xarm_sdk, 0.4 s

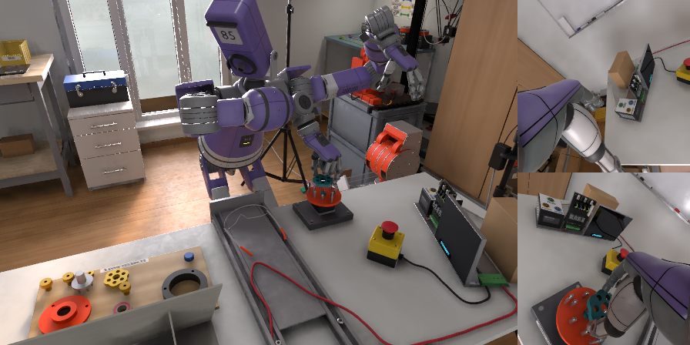R 449 83 139, 0 0 -100, 92 38 0, 34, tips 16 12 124, 15 77 126, 6 45 62, -10 43 56. L 380 373 334, 0 0 -100, -94 -34 0, 96, tips 15 12 123, 21 -106 124, 4 -106 125, -13 -107 122. Base. Camera 1212 -469 688, -79 35 -50, 41 91 -1
right.set_servo_cartesian([448.6, 83.0, 138.6, -179.8, 0.0, 112.5])
right.set_gripper_position(300)
right.move_thumb(15.7, 12.1, 124.2)
right.move_index(15.2, 77.3, 125.6)
right.move_middle(6.1, 44.7, 62.3)
right.move_ring(-10.0, 42.8, 56.0)
left.set_servo_cartesian([379.8, 372.5, 334.4, 179.8, 0.0, -70.2])
left.set_gripper_position(850)
left.move_thumb(15.1, 12.0, 123.1)
left.move_index(21.1, -105.7, 124.2)
left.move_middle(4.0, -106.2, 125.3)
left.move_ring(-12.5, -106.9, 121.6)
base.move(0.0, 0.0, 0.0)

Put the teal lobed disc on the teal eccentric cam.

right.set_servo_cartesian([448.7, 89.5, 118.4, -180.3, -0.1, 112.6])
right.set_gripper_position(165)
right.move_thumb(17.1, 23.1, 123.2)
right.move_index(16.2, 66.5, 124.4)
right.move_middle(6.1, 44.8, 62.2)
left.set_servo_cartesian([379.6, 371.9, 334.9, 179.8, 0.0, -70.2])
base.move(-0.1, 0.2, 0.0)
